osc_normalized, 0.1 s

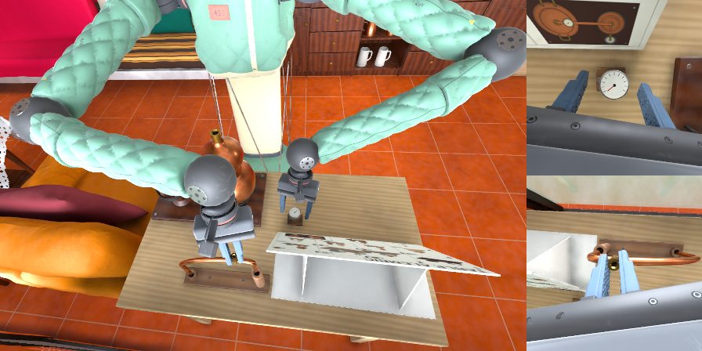R 851 37 221, 33 6 -94, 19 -98 0, 14. L 657 179 58, 30 -9 -95, -31 -95 0, 68. Camera 1022 148 762, -58 -8 -81, -3 100 -8

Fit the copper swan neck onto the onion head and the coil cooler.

[-0.075, -0.023, 0.102, 0.000, 0.000, 0.000, 0.86, 0.000, 0.000, 0.000, 0.000, 0.000, 0.000, -0.23]
